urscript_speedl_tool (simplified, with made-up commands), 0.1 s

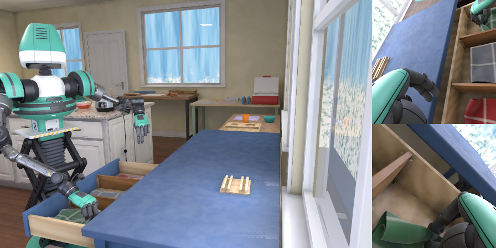R -398 609 1032, 18 98 -12, 92 -21 -32, 0, tips 12 32 125, 21 46 124, 8 47 125, -10 43 56, -22 42 51. L -262 380 1452, -1 100 1, -31 -1 95, 48, tips 15 -15 124, 24 -78 125, 7 -78 126, -10 -40 66, -21 -39 59. Base. Camera 1329, -1 20 98, 100 3 0

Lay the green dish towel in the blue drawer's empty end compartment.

right: speedl(in_tool([0.000, 0.000, 0.000, 0.00, 0.00, 0.00]), a=5)
right: rq_move(255)
right: set_thumb([0.000, 0.000, 0.000])
right: set_index([0.000, 0.000, 0.000])
right: set_middle([0.000, 0.000, 0.000])
right: set_ring([0.000, 0.000, 0.000])
right: set_little([0.000, 0.000, 0.000])
left: speedl(in_tool([0.000, 0.000, 0.000, 0.00, 0.00, 0.00]), a=5)
left: rq_move(127)
left: set_thumb([0.000, 0.000, 0.000])
left: set_index([0.000, 0.000, 0.000])
left: set_middle([0.000, 0.000, 0.000])
left: set_ring([0.000, 0.000, 0.000])
left: set_little([0.000, 0.000, 0.000])
set_base([0.000, 0.000, 0.00])
